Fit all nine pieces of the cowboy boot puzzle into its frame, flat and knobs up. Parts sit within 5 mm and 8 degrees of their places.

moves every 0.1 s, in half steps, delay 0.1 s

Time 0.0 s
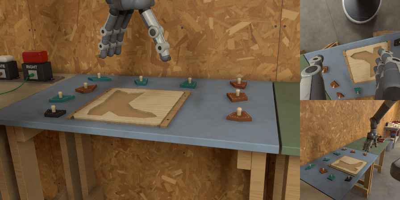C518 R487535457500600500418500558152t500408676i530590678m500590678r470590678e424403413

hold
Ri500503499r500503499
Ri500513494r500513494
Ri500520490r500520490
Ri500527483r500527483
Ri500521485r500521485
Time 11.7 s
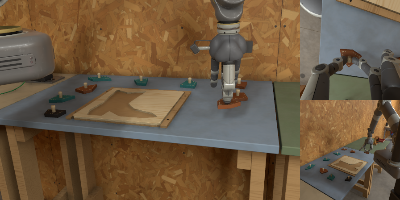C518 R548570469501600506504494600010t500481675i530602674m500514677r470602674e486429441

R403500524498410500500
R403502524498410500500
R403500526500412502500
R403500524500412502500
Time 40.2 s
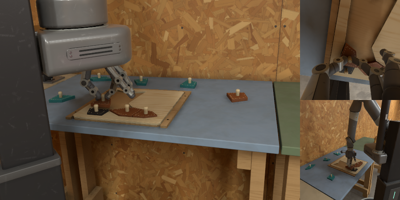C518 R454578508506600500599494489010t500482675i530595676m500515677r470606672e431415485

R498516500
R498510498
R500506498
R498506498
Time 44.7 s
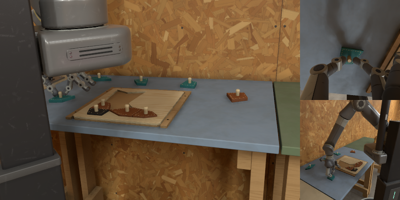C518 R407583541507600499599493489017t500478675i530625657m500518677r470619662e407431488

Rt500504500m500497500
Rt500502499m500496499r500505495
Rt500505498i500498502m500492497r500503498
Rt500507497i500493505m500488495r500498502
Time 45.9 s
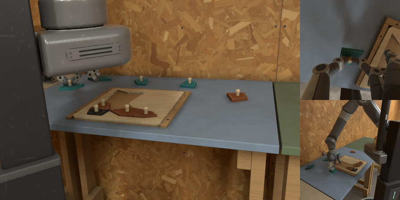C518 R421571541506600500600494494010t500482675i530604672m500515677r470607671e415422485

R622496497500488498500r500499501
R622500497500488498500r500496502
R622500499500488500500r500496502
R622500499500488498500r500502499
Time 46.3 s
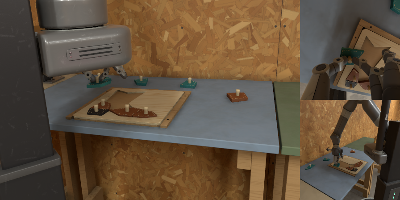C518 R448571541507600500600493503010t500482675i530600675m500515677r470603673e430418489

R618500497500488498500
R606502498500488498500
R590510498500492498500
R558522499500494500500
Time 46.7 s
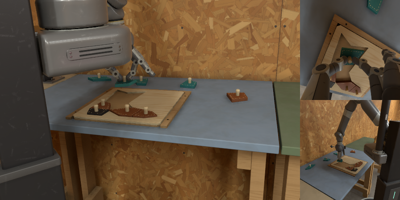C518 R473571541507600501599493512010t500482675i530600675m500515677r470605672e447417492

R528532499
R510526500
R502516500500500498500
R500506500
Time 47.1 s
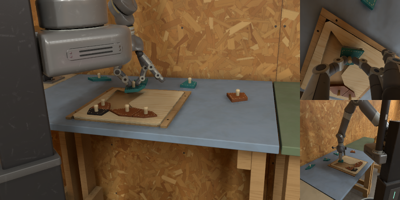C518 R478577541507600501599493514010t500482675i530600675m500515677r470606672e453421497

R500502500
hold
hold
R500504498
R500510496498502500500
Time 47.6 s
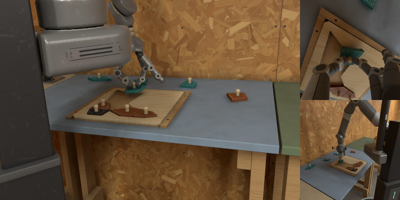C518 R479578541508600501599492514010t500482675i530600675m500515677r470606672e453422497

R500516498
R500518500
R500516500
R502510500
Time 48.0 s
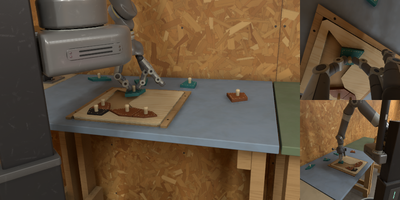C518 R478581540508600500599492514010t500482675i530600675m500515677r470606672e453424500

R504506502
R504504502
R502502502
hold
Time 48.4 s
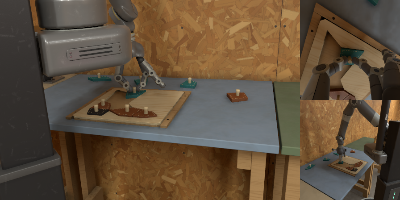C518 R479582541508600500599493514010t500482675i530600675m500515677r470606672e454425501

hold
Rt500505498m500493497r500501499
R500500500t500502499m500497499r500501500
Rt500499500m500501500r500501500
Rt500498500m500502500
Rt500496500m500503500
Rt500495500m500504500
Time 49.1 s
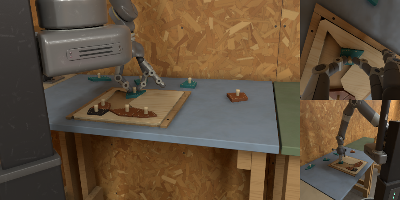C518 R479582541508600500599492514013t500481675i530600675m500517678r470607671e454425501

Rt500494500i500512493m500505500r500508494
R500500500t500494501i500518488r500507495
R500498500t500492501i500517488m500505501r500514490
R500490500t500485501i500513490m500511501r500512491
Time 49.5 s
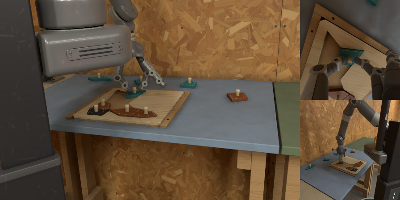C518 R479582541508600500599492514023t500475675i530613667m500522678r470608670e454425501

R500480500i500509493r500509493
R502460500t500494500m500507500r500505496
R506448502t500500499i500502498r500505496
R522458512t500502500i500502498r500505496
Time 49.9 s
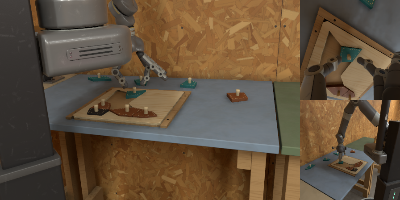C518 R479576541508600500599492514045t500463676i530623659m500532678r470617664e453422498

R547478525500502502500r500505496
R581492544500504502500i500503497r500505495
R605498558500504500500
R617500565500506500500i500504497r500504496
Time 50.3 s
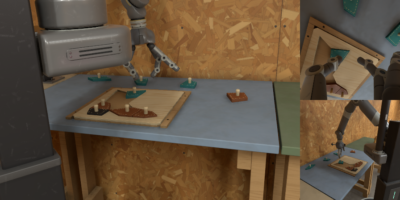C518 R489571547507600500599493512044t500465676i530622659m500532678r470621660e458421497

R621500565i500504496r500503497
R624500567502504500500i500502498r500503497
R619502565502506502500
R607506558r500503497
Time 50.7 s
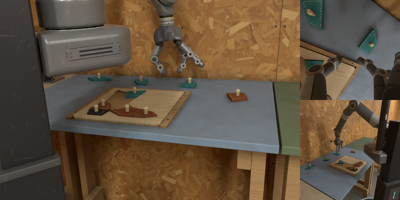C518 R519571563506600499599494508044t500465676i530625657m500532678r470619662e473432504

R591510550502504500500r500503497
R557510533r500506495
R528508515r500507494
R508504506r500507493
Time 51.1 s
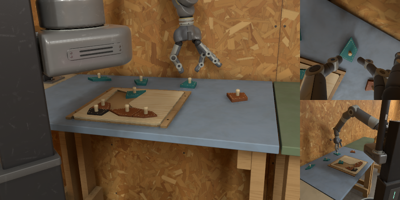C518 R536573572505600499600495506044t500465676i530625657m500532678r470620661e485445509

Rr500503497
R498500500502500498500r500502498
hold
Rr500504496
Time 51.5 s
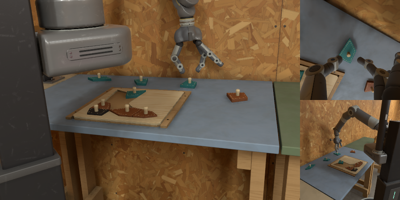C518 R537574573506600500600494505044t500465676i530625657m500532678r470622660e485446509

R502502500t500505500m500495500r500503497
R502512498t500512500m500487500
R500522498t500512500
R498530498t500513500m500488500r500503497
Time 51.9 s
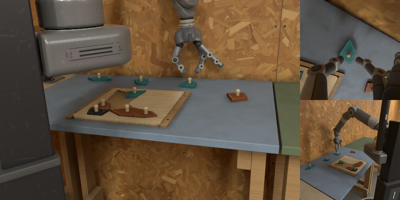C518 R537575573506600500600494505029t500472676i530625657m500525679r470622660e485446510

R498534500t500503499i500499501m500495498r500503498
R500530500t500506498i500495505m500491497r500500499
R500524500t500501500i500500499m500498500r500503497
R500514498t500504499i500499501m500496499r500500499
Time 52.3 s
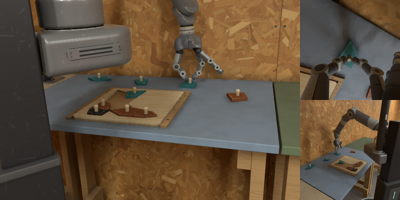C518 R537582573506600500600494506012t500480675i530622659m500515677r470622659e486450511

R500508498t500506498i500495504m500492497r500495504
Rt500507498i500492506m500489496r500492506
R500502500i500492506r500492506
Ri500492506r500492506
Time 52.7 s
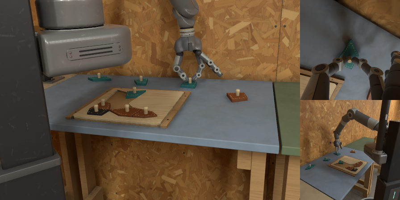C518 R537584573506600500600494506010t500481675i530616664m500515677r470617663e487451512

Ri500492505r500492505
R500500500i500492505r500492505
R498492498i500492505r500492505
R494480496i500492505r500493504
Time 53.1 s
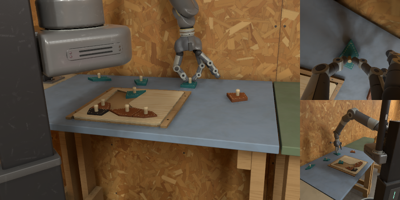C518 R537583573506600500600494506010t500481675i530607670m500515677r470608669e487451512

R476456491500498500500i500492505r500493504
R452438481500496500500i500493504r500493504
R421444468500492500500
R395464458500490500500r500494503
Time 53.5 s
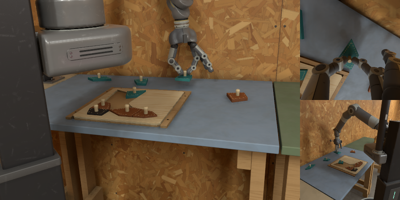C518 R529573570507600501599493508010t500481675i530598675m500514677r470599674e482442508

R381484453498488500500
R377496449498488500500
R375500449498488502500
R377500449498488502500
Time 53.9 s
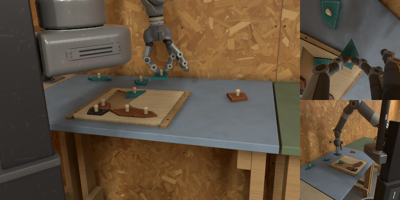C518 R503570559507600502598493517010t500481675i530597676m500514677r470595676e468428502

R377500449498488500500
R379502451498488500500
R391504456500490500500
R409510464500492502500
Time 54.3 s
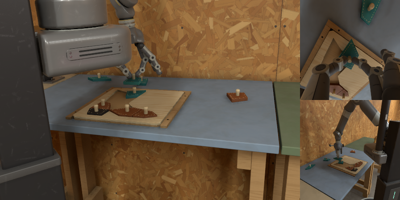C518 R479570549506600502597493525010t500481675i530597676m500514677r470595676e454420495

R441522475498494502500
R472532489
R490528496
R498518500
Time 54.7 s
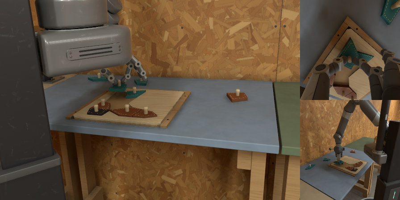C518 R464576543506600502596494529010t500481675i530597676m500514677r470595676e447420495

hold
hold
hold
R500502498500496502500
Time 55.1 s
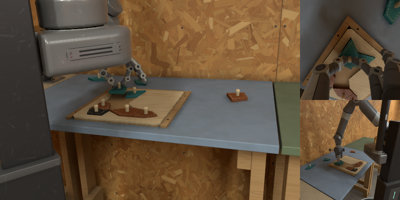C518 R464577543506600502596494529010t500481675i530597676m500514677r470595676e447421497

R500506498
R500514498500498502500
R500518500
R502516502
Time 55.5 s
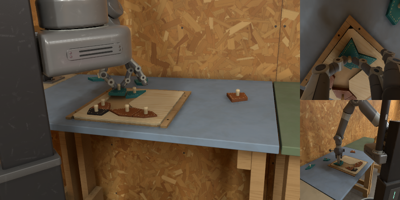C518 R464580543504600502595495531010t500481675i530597676m500514677r470595676e449422498

R500510504
R500506504
R500504504
R500502502
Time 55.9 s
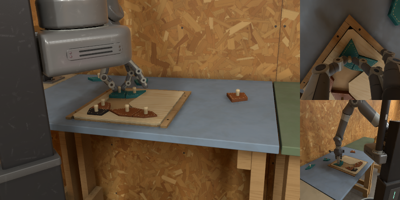C518 R464582544504600502595495531010t500481675i530597676m500514677r470595676e450424499

hold
R500500500
hold
Rt500505498m500493497
Rt500502499m500497499
R500498500t500499500m500501500
Rt500498500m500502500
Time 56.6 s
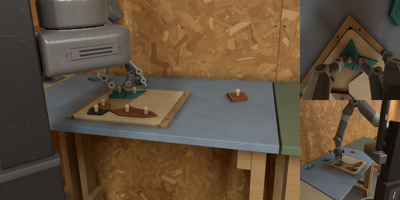C518 R464582544504600502595495531011t500481675i530597676m500515677r470595676e450424500

Rt500497500m500503500
Rt500496500m500504500
Rt500495500i500513492m500506500r500514493
Rt500497500i500517490r500517491
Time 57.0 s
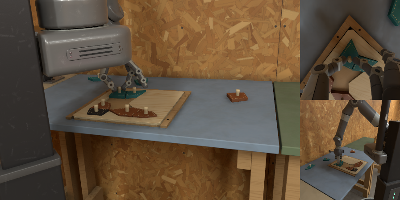C518 R464582544504600502595495531017t500478676i530597676m500518677r470595676e450424500

R500498500t500496500i500516490m500505501r500517490
R500490500t500491500i500515489m500511501r500516489
R500480498i500511491r500513490
R502462498i500509493r500509492
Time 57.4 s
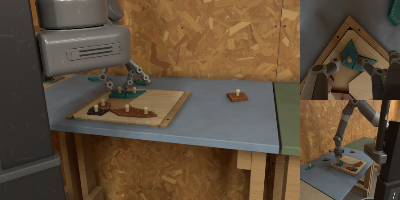C518 R464581544504600502595495531030t500472676i530616664m500525678r470615665e449424499

R506448500500498500500r500505496
R526460495
R554480489498496500500t500499500r500501499
R588494482498492500500
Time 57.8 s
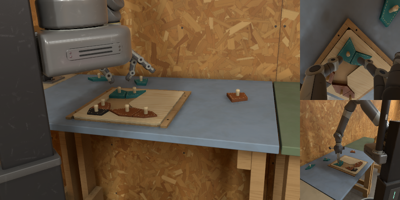C518 R467572543505600502595495532042t500466676i530625657m500532678r470625657e450418493

R616498477500488500500r500501499
R631500475500488500500r500505496
R635500473500488500500r500505496
R635500473500488498500r500502498
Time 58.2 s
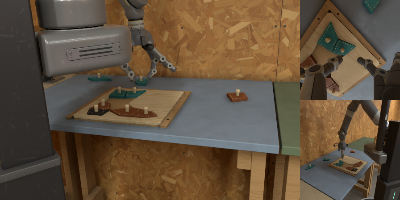C518 R487571540504600502592495538043t500466676i530625657m500532678r470622660e466417492

R635500473500488498500
R635500473502488500500
R637500473502488500500r500502498
R637500473500488498500
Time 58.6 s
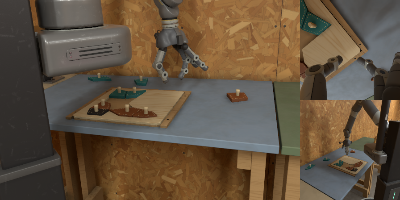C518 R521571533504600503588495548043t500466676i530625657m500532678r470623659e486419488

R635500473500490498500
R635498475500490498500
R633500475500488498500
R619506475502488500500
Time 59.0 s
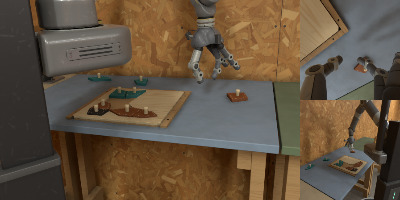C518 R551571528505600503583495556043t500466676i530624657m500532678r470623659e503425483

R600512480502492500500
R564512489500496498500
R532508495500498498500
hold
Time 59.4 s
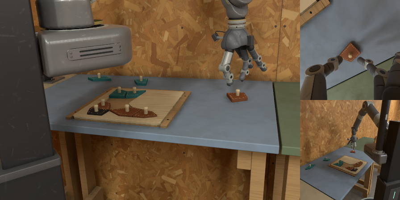C518 R573573523504600503579495561043t500466676i530624657m500532678r470623659e516433479

R502500498
hold
hold
R498510502t500504500m500495500r500502498
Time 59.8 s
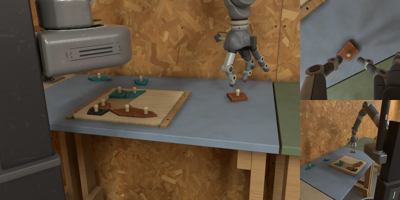C518 R574574523504600504579494561043t500466676i530624657m500532678r470623659e517433478

R498522500500498500500t500512500m500487500
R500532500
R500534500t500512500m500488500
R498530500t500502500m500496499
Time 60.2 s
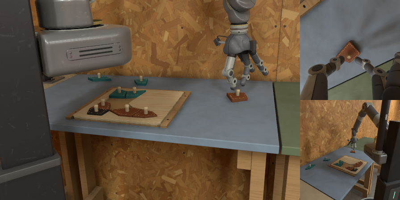C518 R574578523504600503578494562025t500474676i530624657m500523678r470622660e518436480

R498524500t500505498i500497502m500492497r500500499
R500514500t500501500i500500499m500499500r500503497
R500506500t500503499i500499500m500496499r500503497
R500502500t500505499i500495504m500493498r500501499
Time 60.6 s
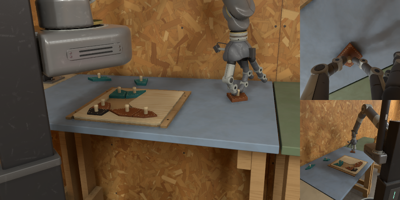C518 R574583523504600503578494562013t500479675i530622659m500516677r470619662e520439481

Rt500507498m500489496r500496503
Ri500492506r500493505
Ri500492506r500494504
R500498500t500506498i500492505r500497502
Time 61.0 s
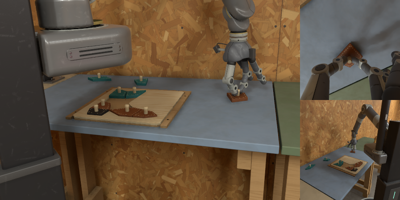C518 R574584523504600504578494562010t500481675i530617663m500514677r470613667e520439481

R500490500i500492505
R494478498500498498500i500492505r500502499
R474456495500488498500i500493504
R450440491500476500500i500493504
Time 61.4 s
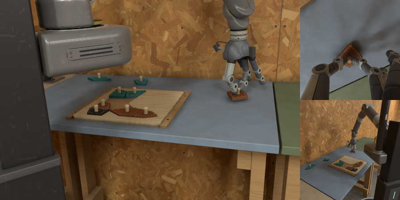C518 R574581523505600504578494563010t500481675i530607669m500514677r470606672e519437480

R416448486500460502500i500493504
R390468480500448502500
R375486479500442500500i500494503
R369496479498440500500
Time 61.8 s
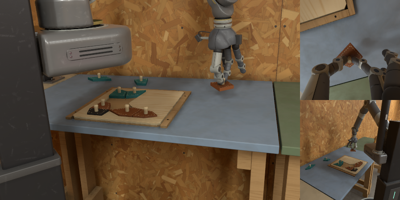C518 R556571520504600506557493582010t500481675i530599674m500514677r470608670e511424474

R367500479498438502500
R369500479498438502500
R369500477498440502500
R369500479498440502500
